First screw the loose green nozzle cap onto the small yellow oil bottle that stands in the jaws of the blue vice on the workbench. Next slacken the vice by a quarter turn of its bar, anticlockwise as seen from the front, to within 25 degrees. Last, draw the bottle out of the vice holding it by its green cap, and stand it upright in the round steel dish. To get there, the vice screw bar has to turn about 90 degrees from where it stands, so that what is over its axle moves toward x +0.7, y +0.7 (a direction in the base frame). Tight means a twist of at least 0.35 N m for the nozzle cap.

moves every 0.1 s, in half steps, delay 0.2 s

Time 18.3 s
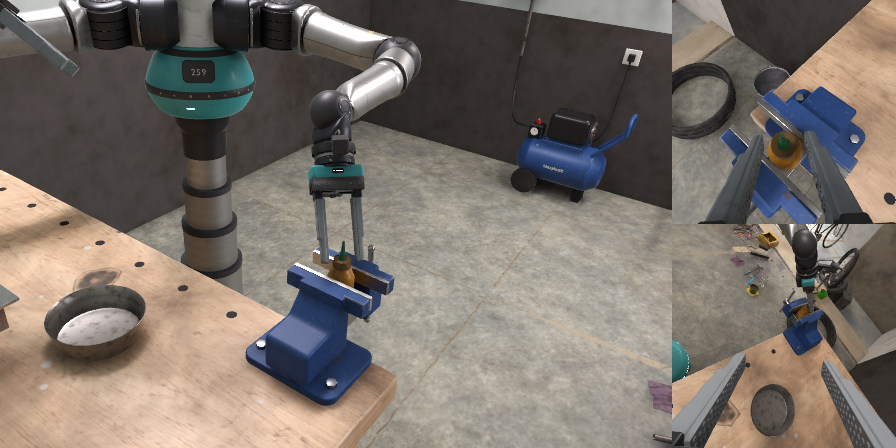C531 R404563458576564493524463410080e330569505 L509624429517577439404500473042e533571526

L504498501500424500500
L503502503502426500500
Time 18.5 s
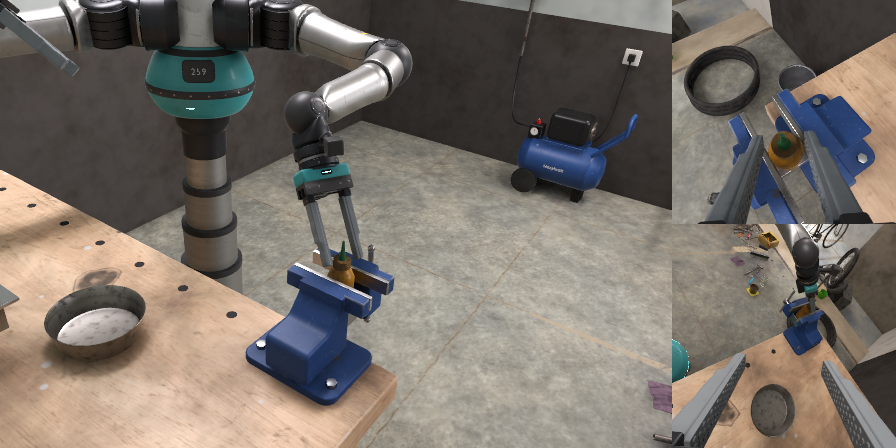C531 R404563458576564493524463410080e330569505 L509624429533577446415500448042e528571520

L503502503502428499500
L500502502500430498500
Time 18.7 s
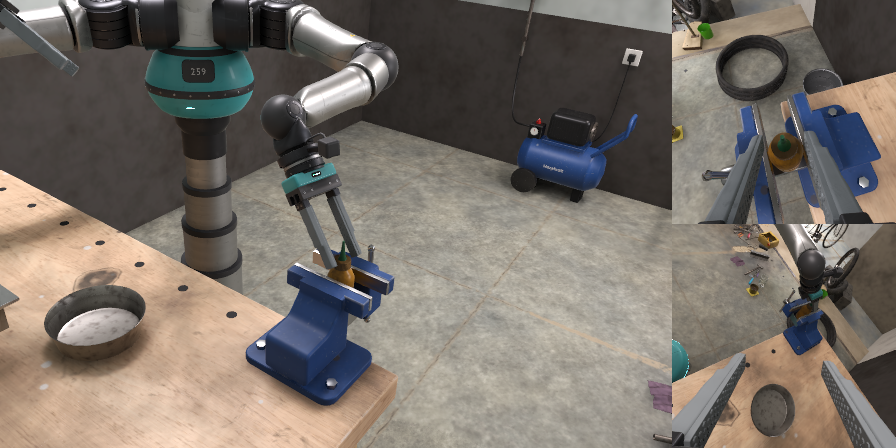C531 R404563458576564493524463410080e330569505 L510624429550577461438500422042e516572510

L500504502500438498500
L500506502500452498500
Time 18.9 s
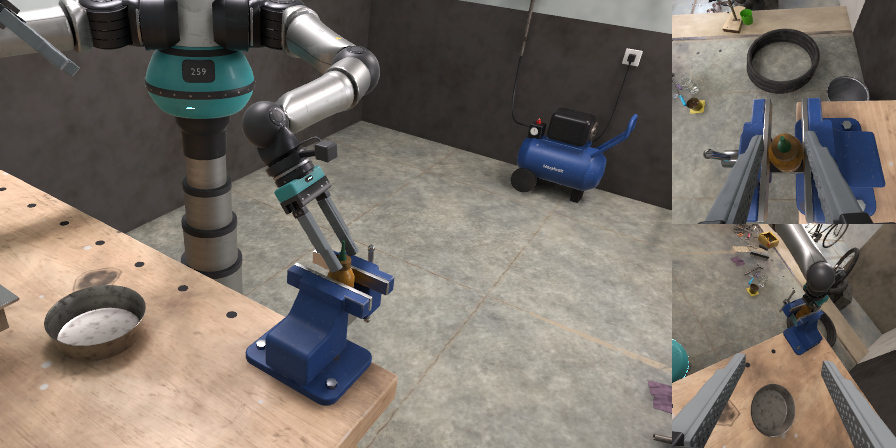C531 R404563458576564493524463410080e330569505 L510624430559577475461501408042e507572504

L501504502500474500500
L501500502500492500460
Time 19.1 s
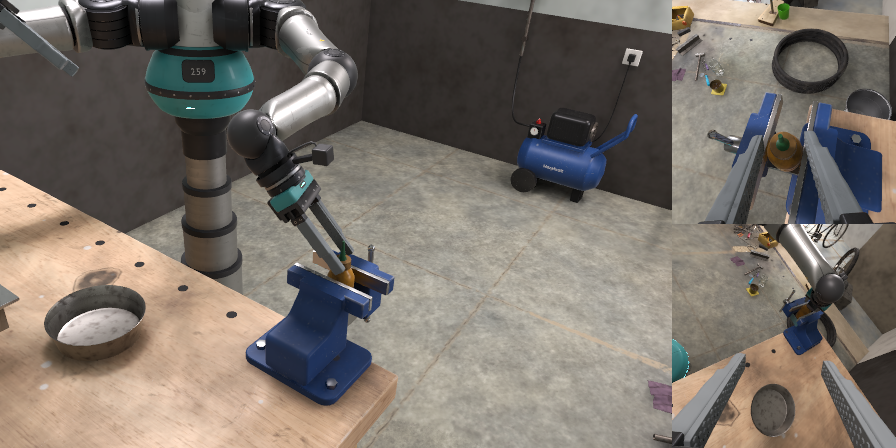C531 R404563458576564493524463410080e330569505 L510625430563577487479501402042e497573500

L502500500500500500460
L500500498498502500460
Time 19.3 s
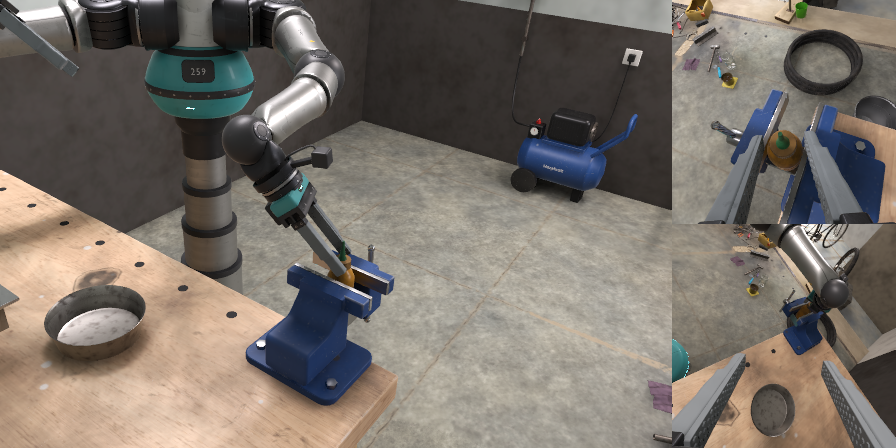C531 R404563458576564493524463410080e330569505 L510625430563577490483501401040e496573499

hold
L500500498500500500500
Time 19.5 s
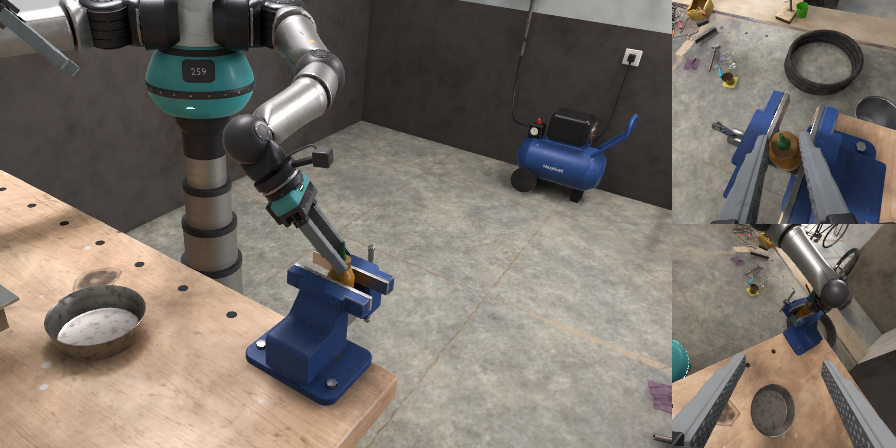C531 R404563458576564493524462410080e330569505 L510625430563577489482501402027e496573500

hold
hold
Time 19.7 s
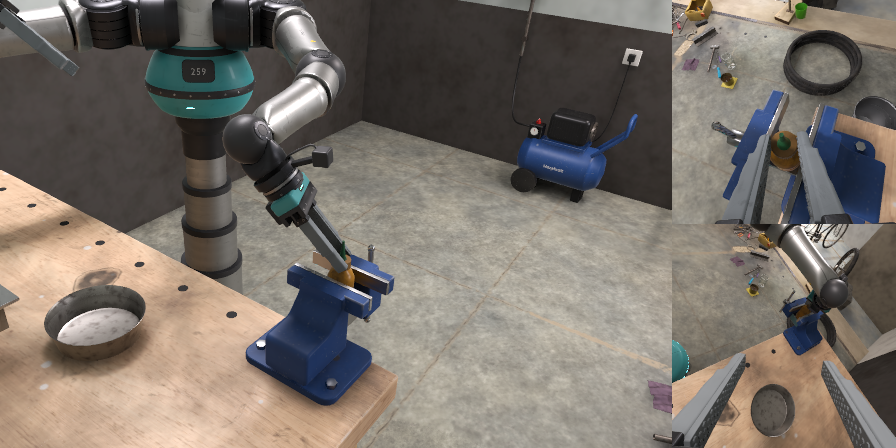C531 R404563458576564493524462410080e330569505 L510625430563577490482501402026e496573499

hold
L500500498500518500500
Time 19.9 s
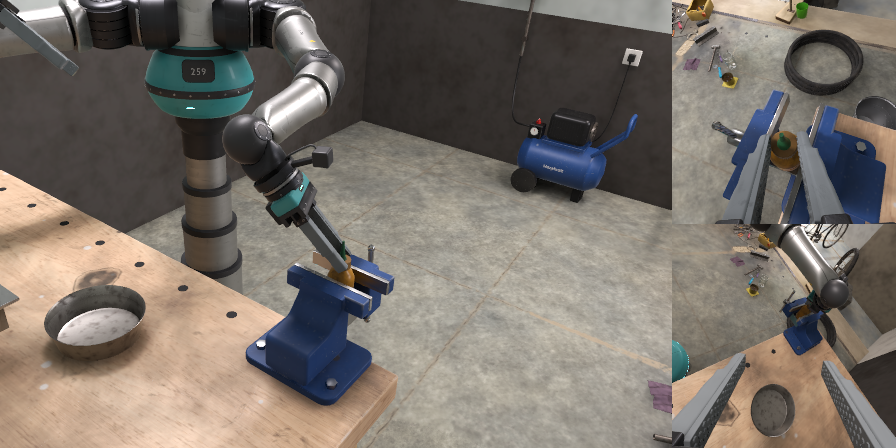C531 R404563458576564493524463410080e330569505 L510625430563577490483501402026e496573499

L500500498498538500500
L500500498498552500500
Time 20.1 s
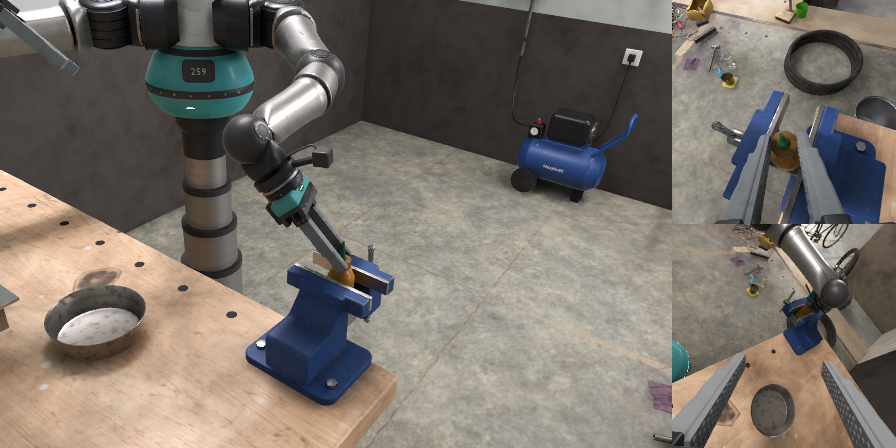C531 R404563458576564493524463410080e330569505 L510625430563577489481501402026e496573499

L500500498500558500500
L499500498500560500500
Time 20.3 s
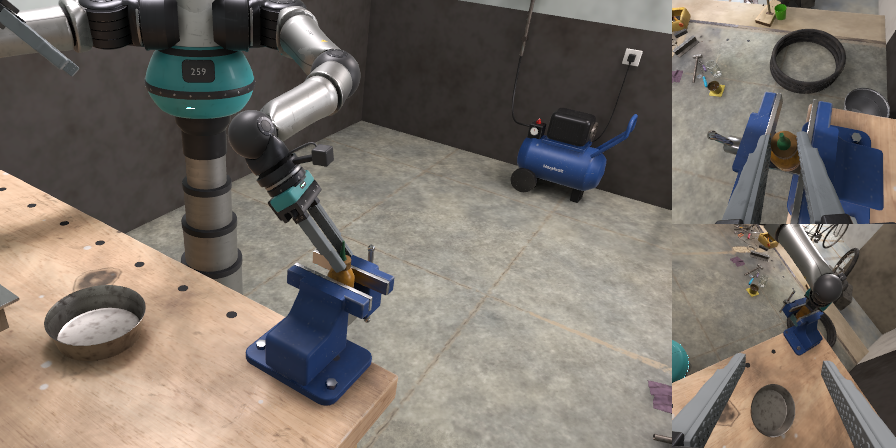C531 R404563458576564493524463410080e330569505 L510625430559577475460501408026e507573504

L499500498500560502500
L499500498500562502500
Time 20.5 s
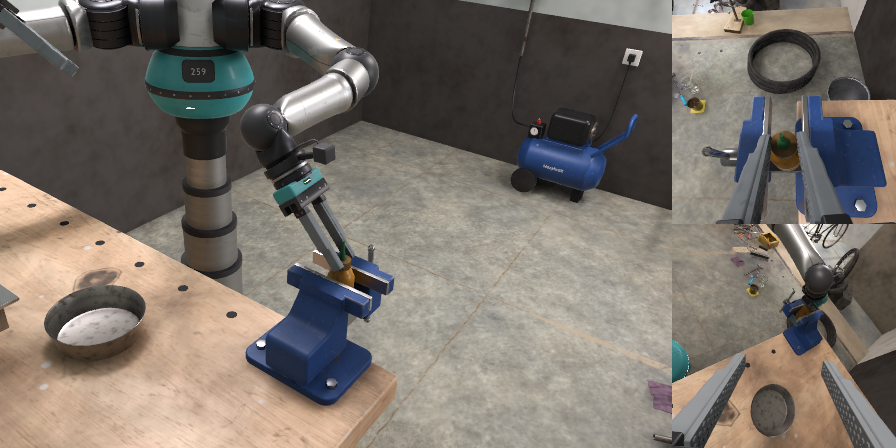C531 R404563458576564493524463410080e330569505 L509625430552577462440501420026e515573509

L499500498498562501500e558490549
L499500498498560501500
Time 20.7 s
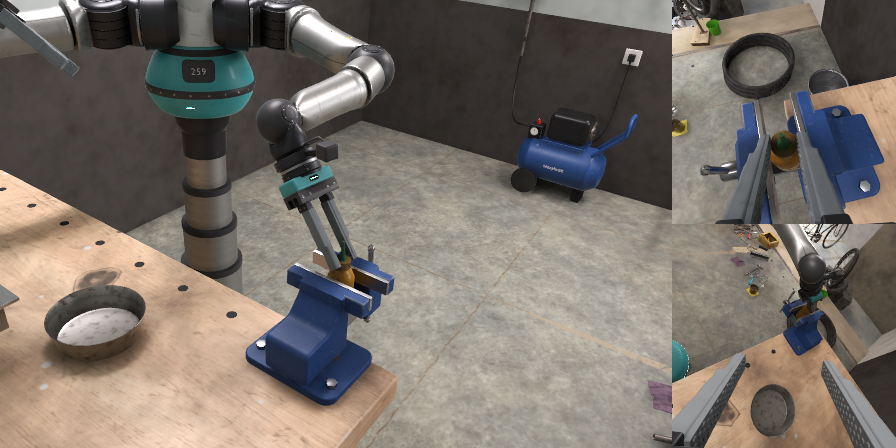C531 R404563458576564493524463410080e330569505 L509625429541577451423501436026e522572515

L499500498500560502500
L498500500500560502500
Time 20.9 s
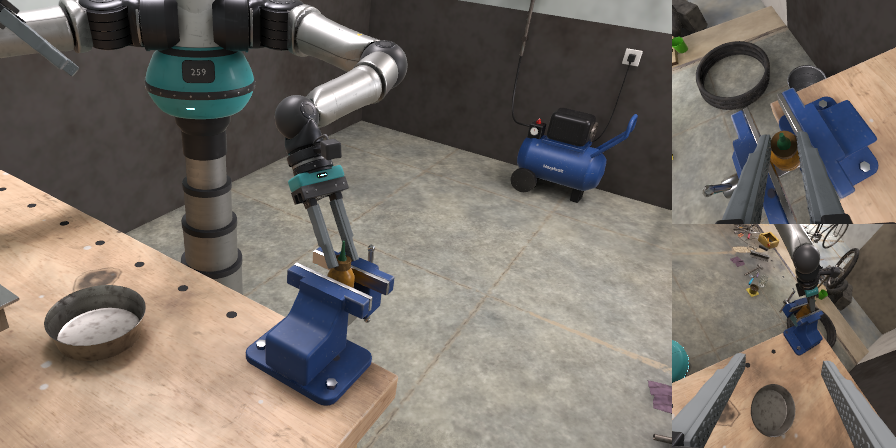C531 R404563458576564493524463410080e330569504 L509625429529577443411501455026e528571520

L496502499498560501500
L496502499500560502500
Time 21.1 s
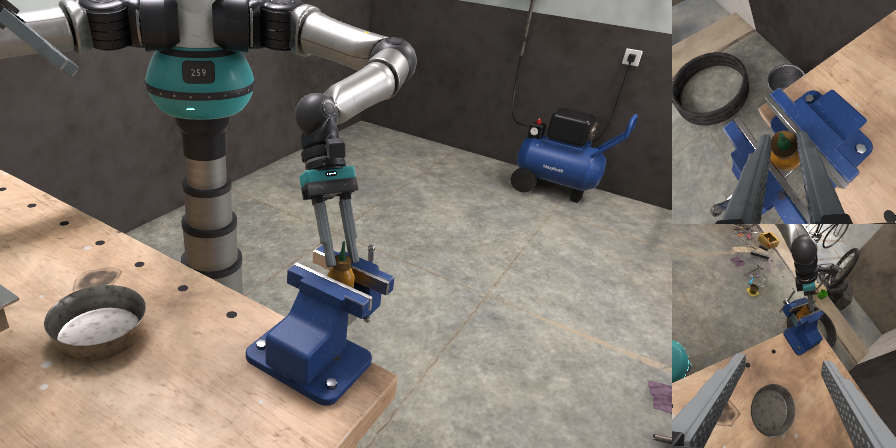C531 R404563458576564493524463410080e330569504 L509625429515577438403501477026e532571525

L496502499500560502500
L496502501500560502500
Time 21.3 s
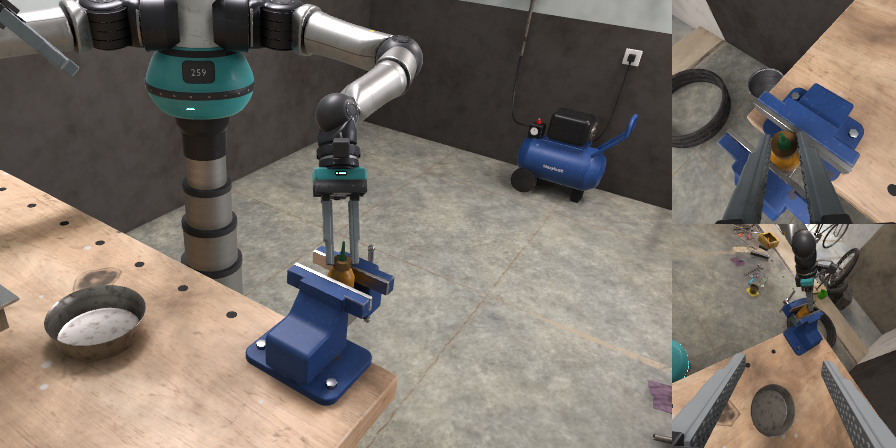C531 R404563458576564493524462410080e330569504 L508625429501577437400501500026e535571529

L496502501500560502500
L498500500500554502500
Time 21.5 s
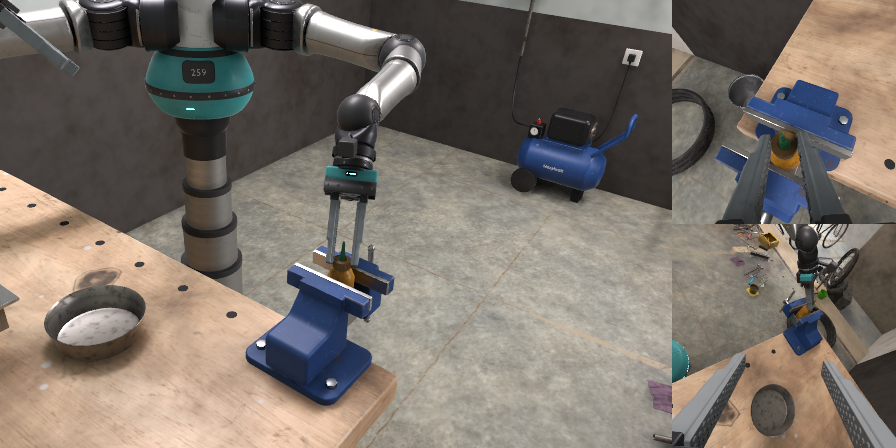C531 R404563458576564493524463410080e330569504 L508625429486577438402500522026e536571531

L496500499500544502500
L498500500500534502500
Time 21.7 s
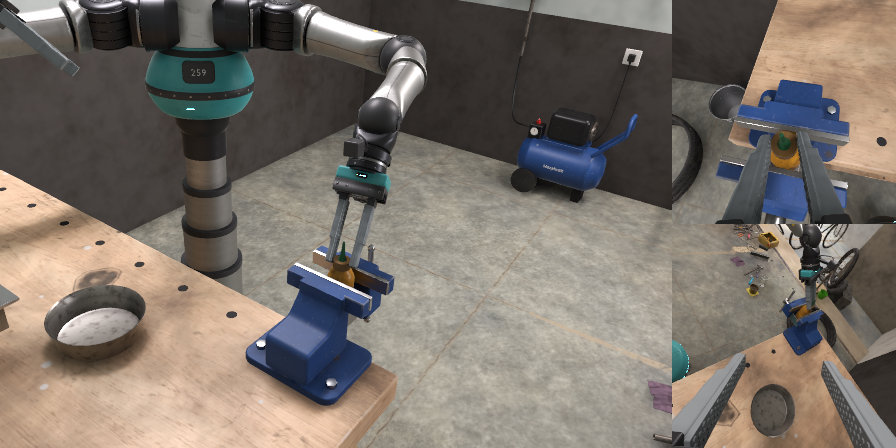C531 R404563458576564493524463410080e330569504 L508625429473577442409500542026e535572530

L498500500500528502500
L498500500500526502500
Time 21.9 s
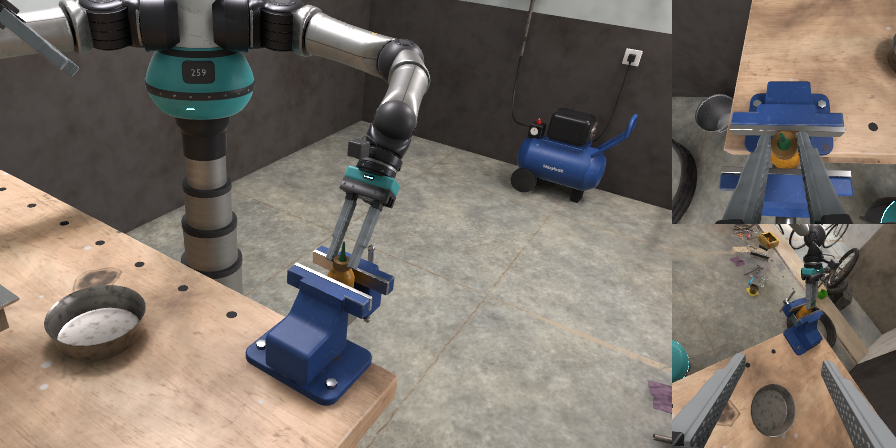C531 R404563458576564493524463410080e330569504 L508626429467577446414500551026e535573530

L498500500500526502500
L498500500500524502500
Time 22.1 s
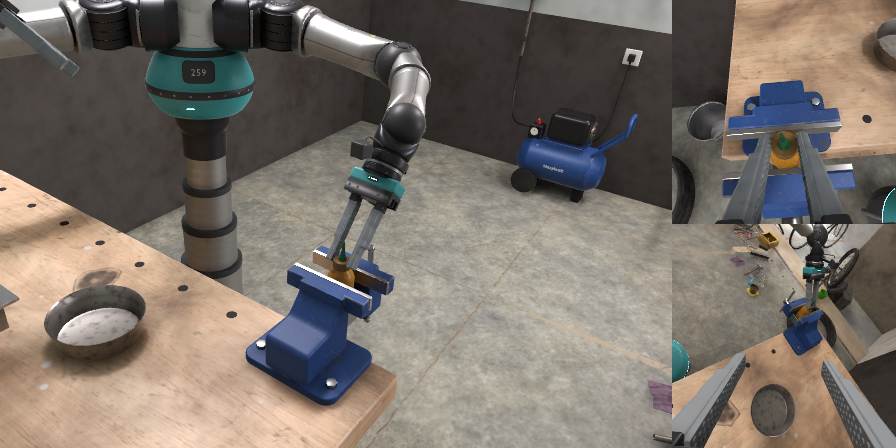C531 R404563458576564493524463410080e330569504 L508626430461577450421500561026e533574527

L498500500500524502500
L498500500500526502500
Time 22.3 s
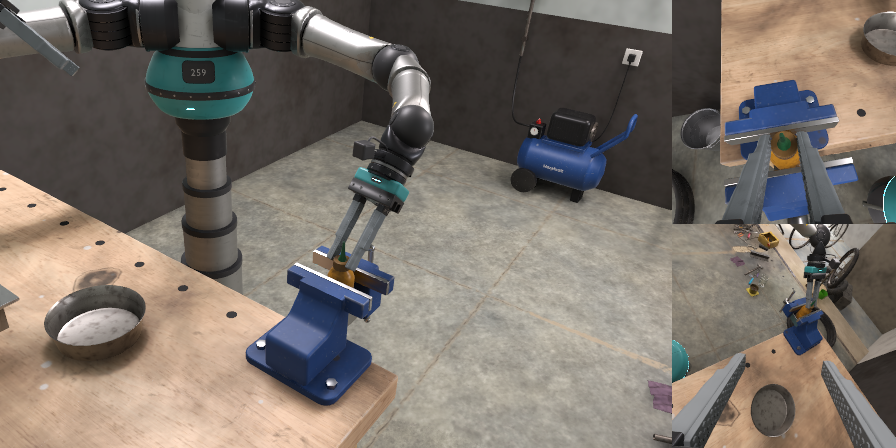C531 R404563458576564493524463410080e330569504 L508626430457577453425500567026e532575526

L498500500500526500500
L498500500500518500500
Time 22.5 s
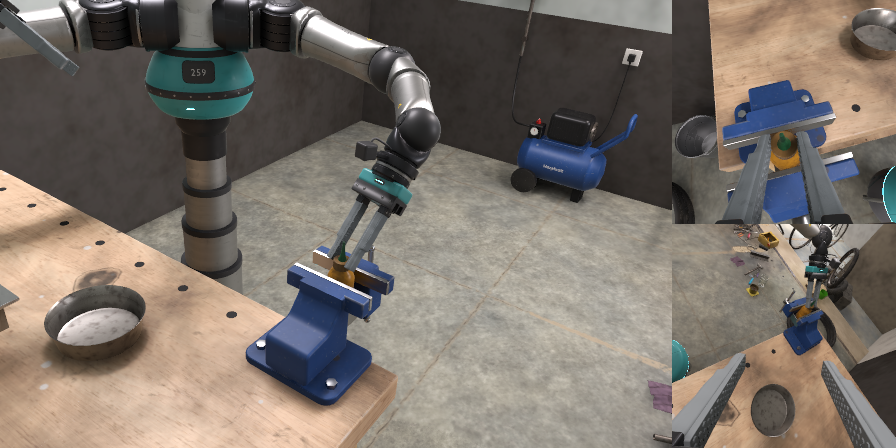C531 R404563458576564493524462410080e330569504 L508626430453577456431500572026e531575524

hold
hold
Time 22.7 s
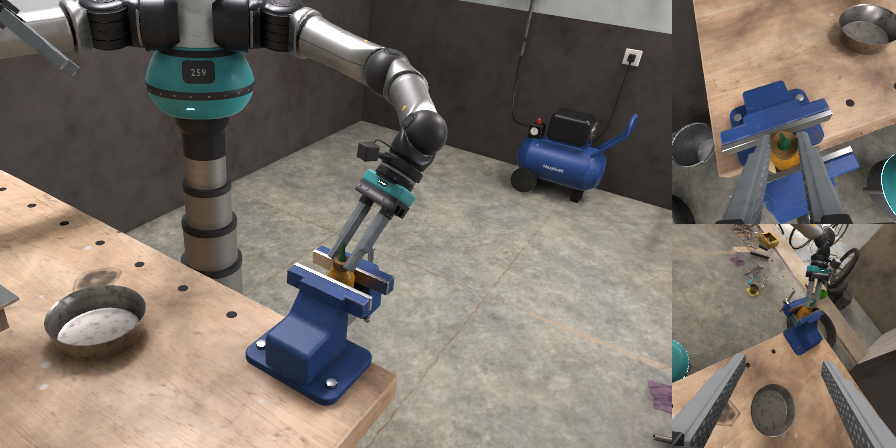C531 R404563458576564493524462410080e330569504 L508626430450577460437499578026e528576521

hold
hold
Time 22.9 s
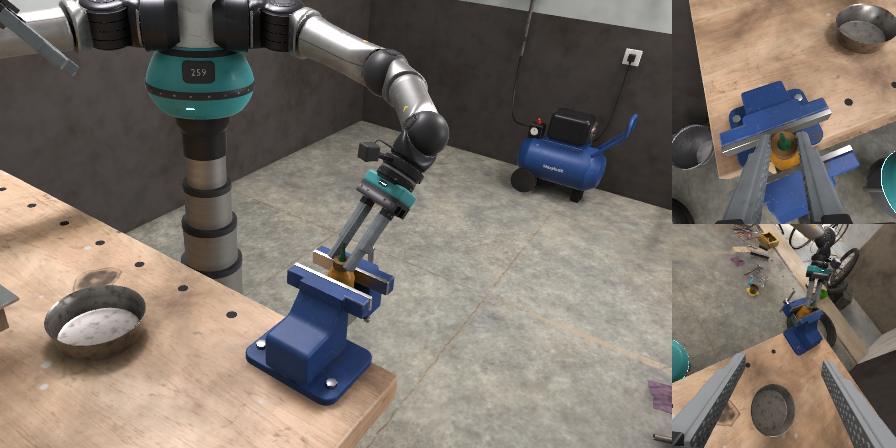C531 R404563458576564493524462410080e330569504 L508626430450577460438499578026e527576520

L498502500500502500500
L500502500502502500516
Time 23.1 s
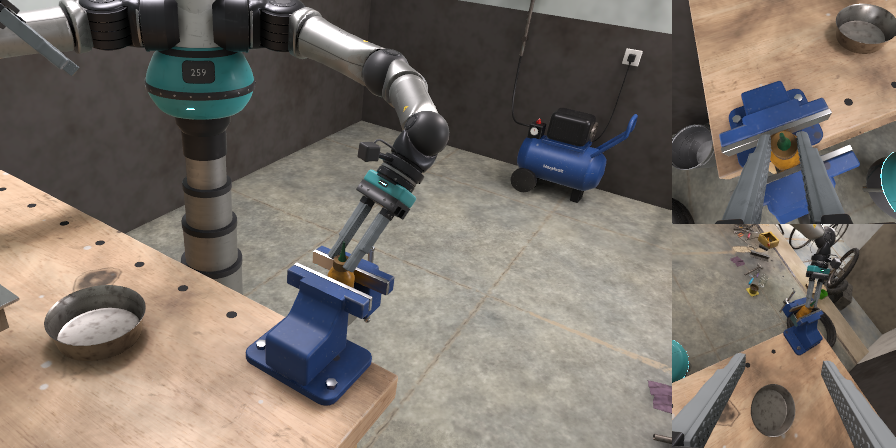C531 R404563458576564493524462410080e330569504 L508626430450577461438499578026e527576520

hold
hold
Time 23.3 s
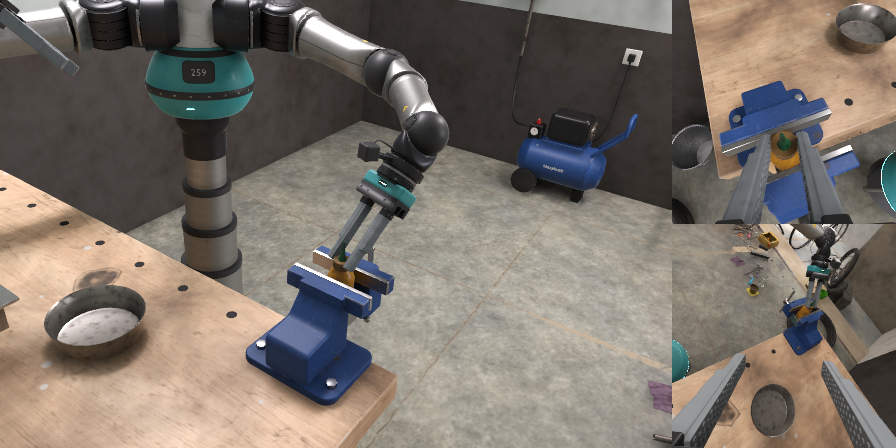C531 R404563458576564493524462410080e330569504 L508626430450577461438499578027e527576520

L500500500500500500500
L501498502
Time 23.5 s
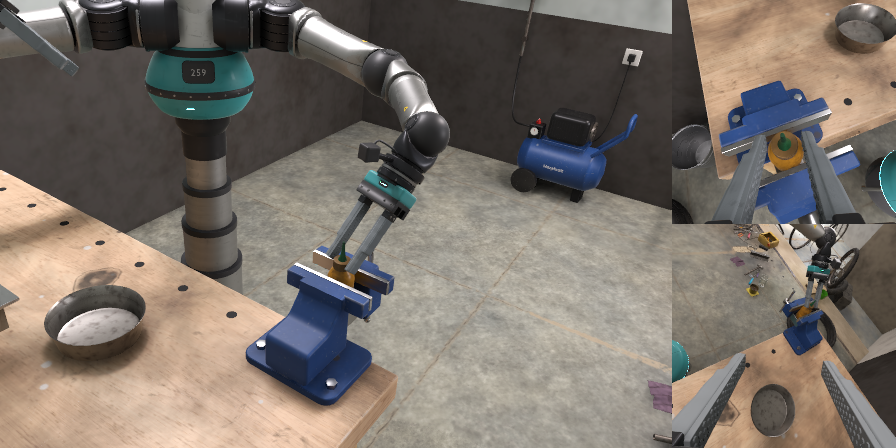C531 R404563458576564493524463410080e330569504 L507626430449577461438499579041e527576520

L512482509
L524466518500500500460
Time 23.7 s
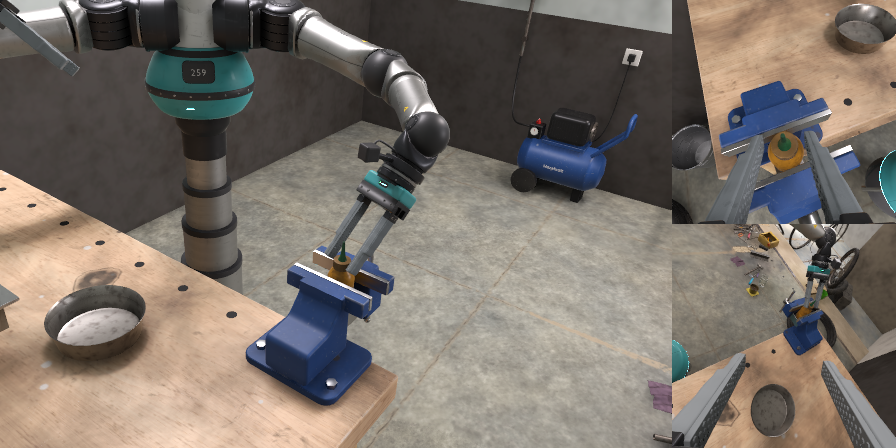C531 R404563458576564493524463410080e330569504 L507626430449577461438499578042e527576520

L525462531495496505460
L520472544489490512460
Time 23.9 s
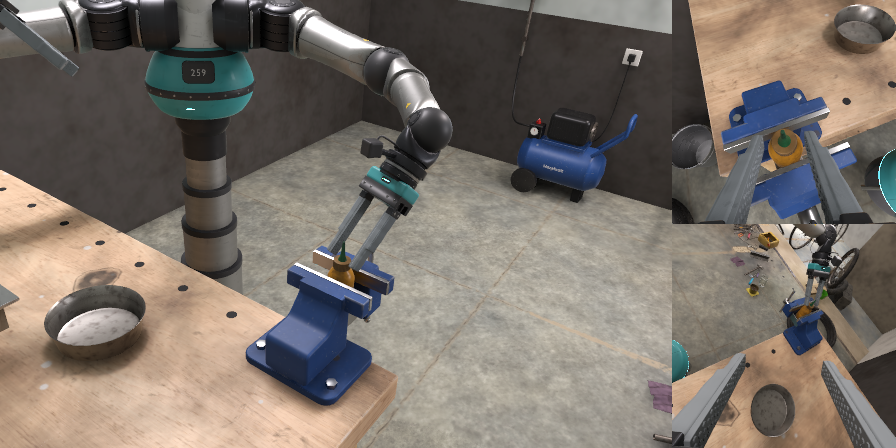C531 R404563458576564493524463410080e330569504 L510622431449577461438499578042e529574522

L511488550484484517500
L502500550479482520461
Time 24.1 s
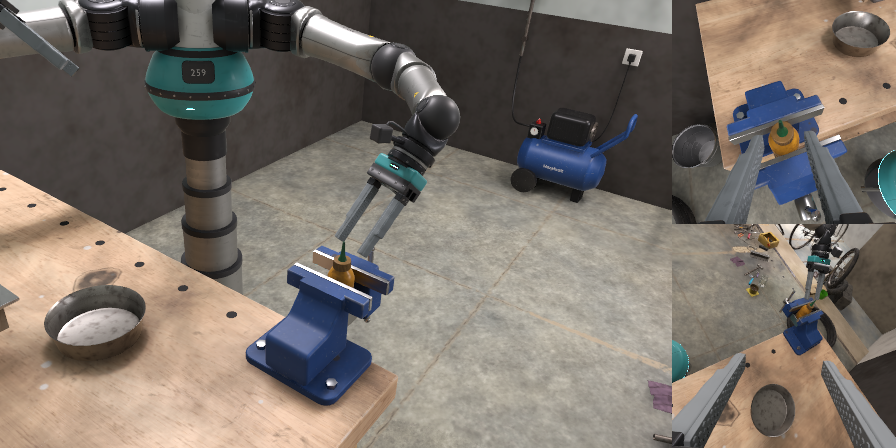C531 R404563458576564493524463410080e330569504 L512619436448573456435500576039e535574530

L496506550478480521500
L496508550478480521500
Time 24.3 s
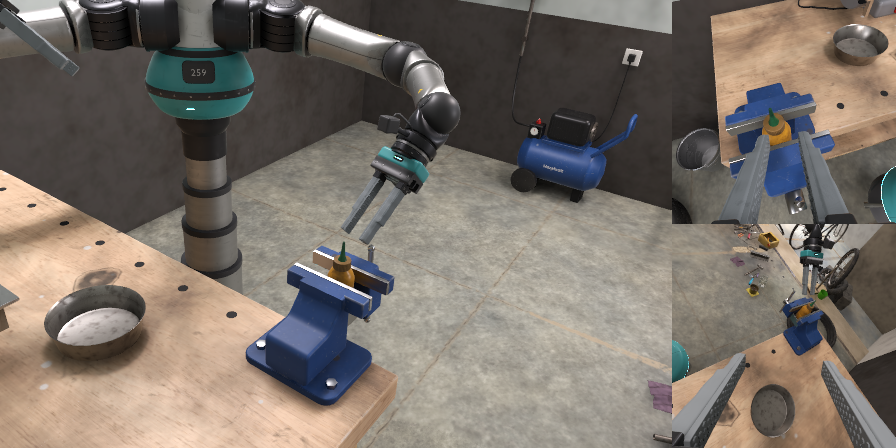C531 R404563458576564493524463410080e330569504 L513619442447566447430501571021e540576541

L494512548476482523500
L496520542476482521500
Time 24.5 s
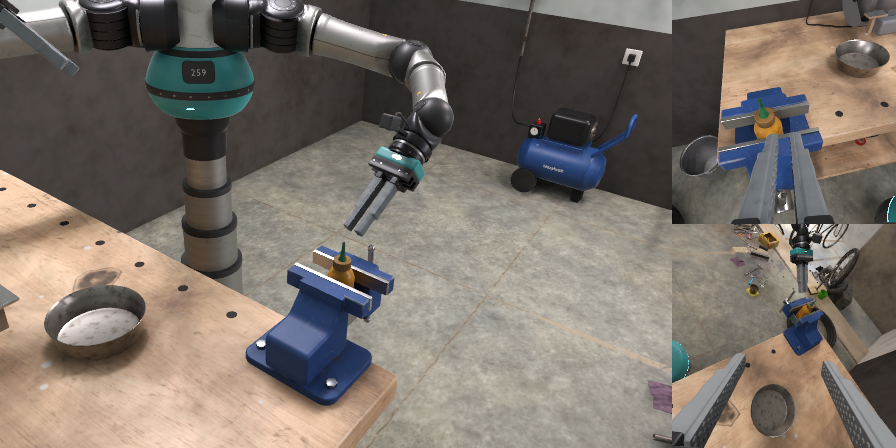C531 R404563458576564493524463410080e330569504 L512620447446557437424501565003e544577552

L499540529487486513500
L499558514494494507500
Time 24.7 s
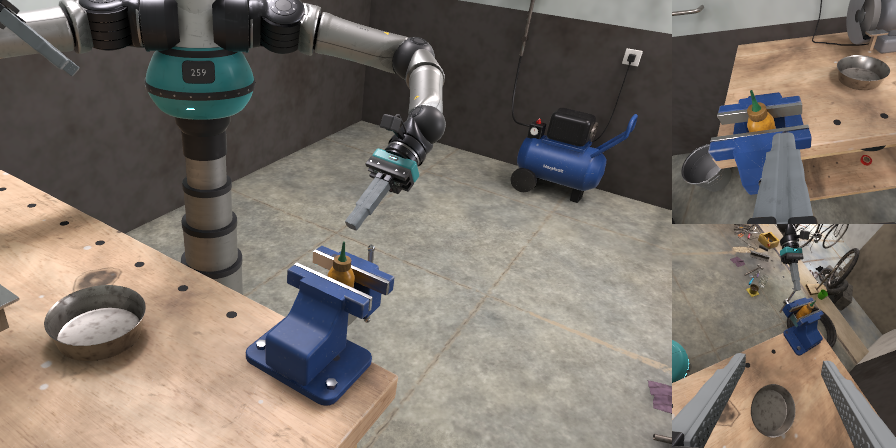C531 R404563458576564493524463410080e330569504 L511622452447546429420500560000e545578560

L497560503
L496550499
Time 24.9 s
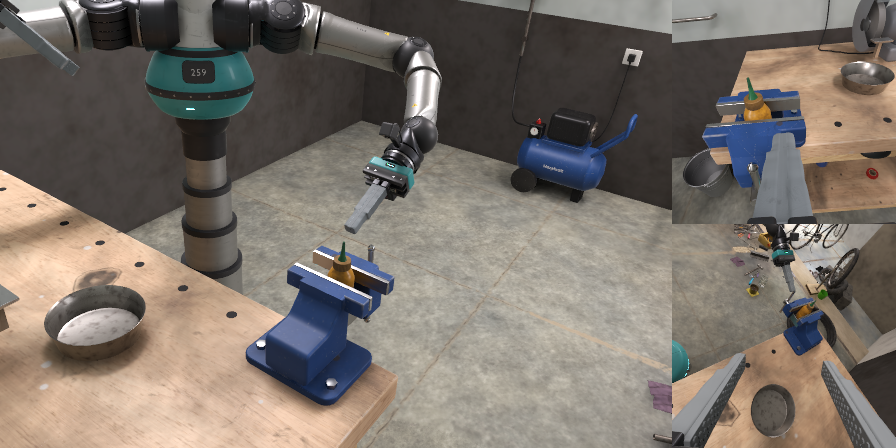C531 R404563458576564493524463410080e330569504 L511628454448543427418499558000e545580562

L499528498
hold
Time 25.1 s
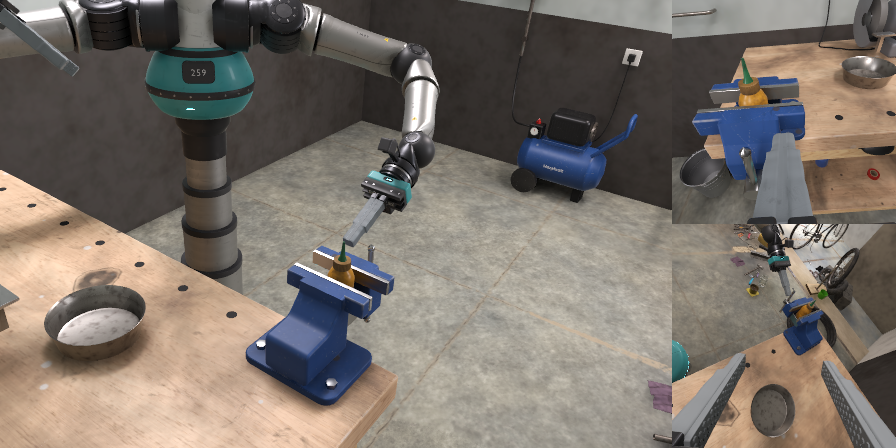C531 R404563458576564493524463410080e330569504 L511633454447543426418499558000e544583561

L500500500
hold
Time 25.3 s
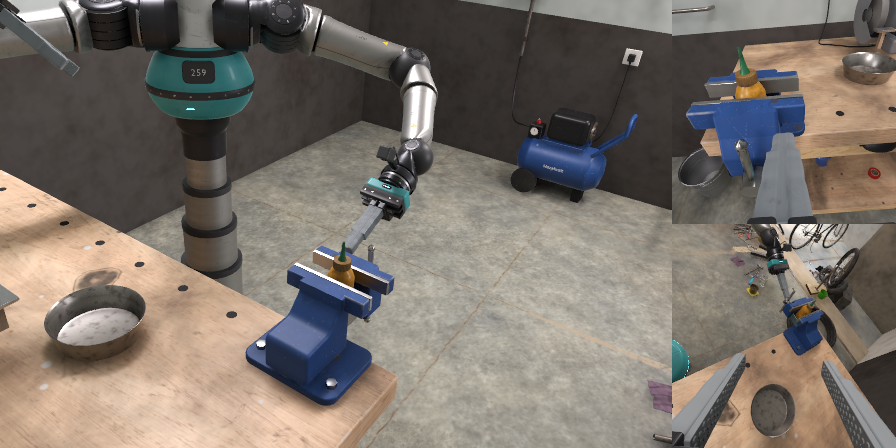C531 R404563458576564493524463410080e330569504 L511635454447543427419499558000e544584561

L502498499
L517496488e500494492
L535494476
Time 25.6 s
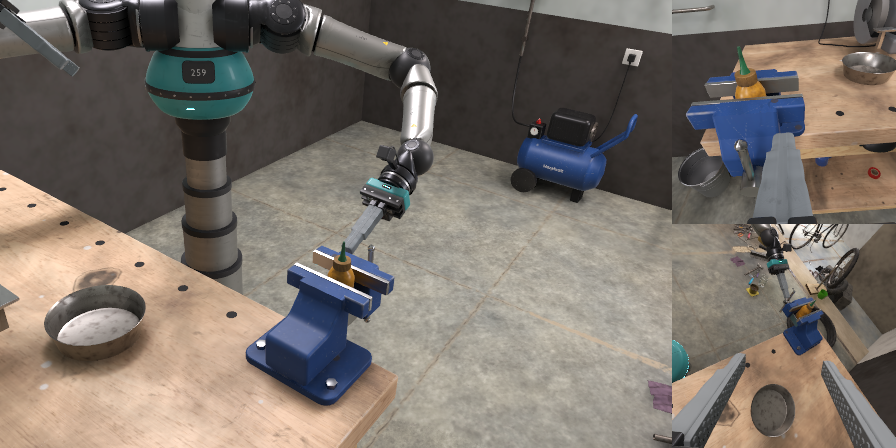C531 R404563458576564493524463410080e330569504 L511634454447543427419499558000e544584561

L543492467
L545494468
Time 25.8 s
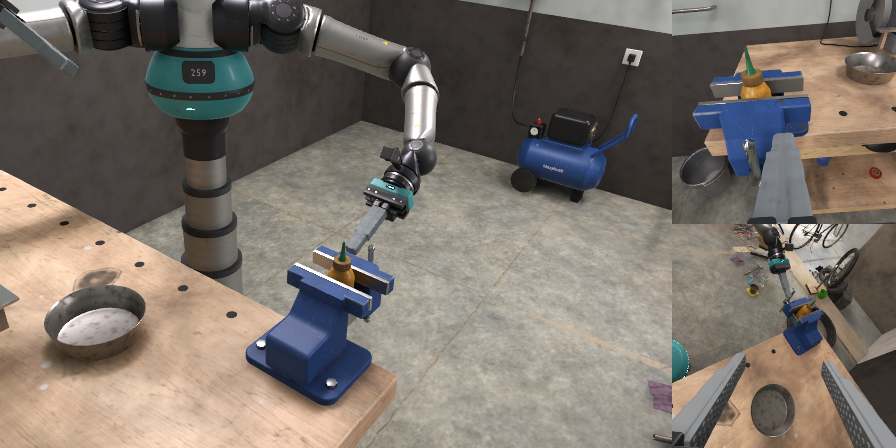C531 R404563458576564493524463410080e330569504 L515634451447543427419499558000e544584558

L550498463498498500500
L550504463
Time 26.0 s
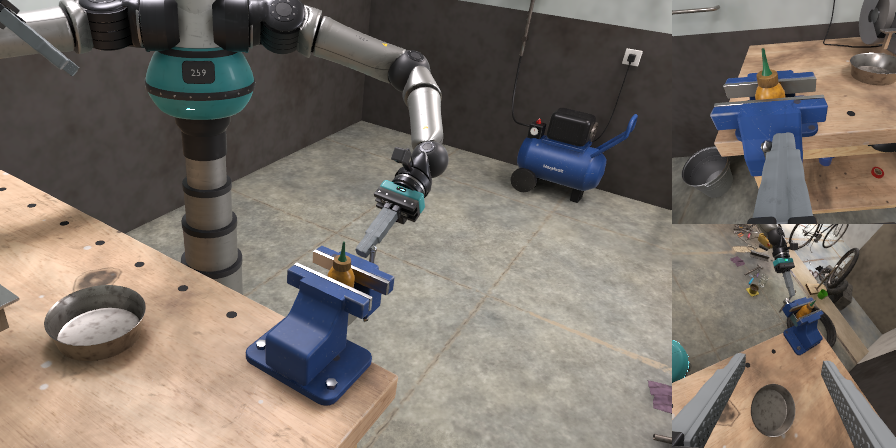C531 R404563458576564493524462410080e330569504 L518634449447543427419499559000e543584557

L550514465498494500500
L547528468500490498500
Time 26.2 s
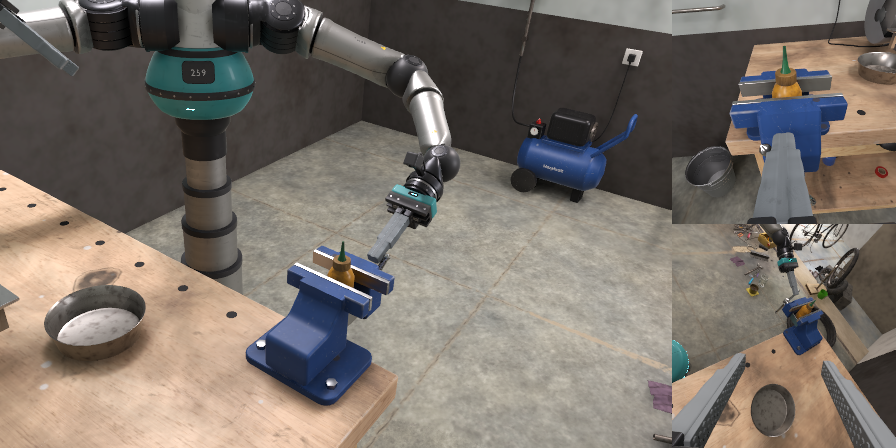C531 R404563458576564493524463410080e330569504 L524634444447543427419499558000e541587551

L540536471505480495500
L535540476510470492500
